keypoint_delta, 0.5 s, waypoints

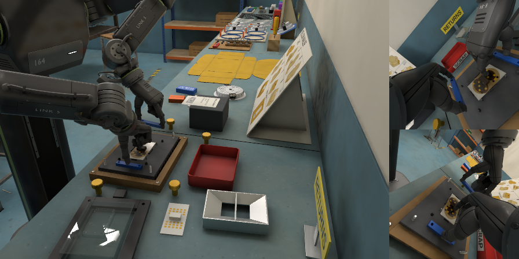R -156 417 656, 0 100 1, 27 -2 96, 36, tips 12 6 104, 13 73 105, 5 37 62, -9 34 56, -18 33 50. L -124 384 758, 0 100 0, -92 0 39, 42, tips 10 -2 104, 13 -77 105, 6 -38 53, -8 -36 47, -18 -35 43. Base. Camera 473, 0 47 88, 100 1 0

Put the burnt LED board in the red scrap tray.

R505489520482498525514501463t500510500i500488500m500500501r501500500l500500501 L524485564525500509478500490t503482500i501519500m500500501r500500500l500500500 B500500500
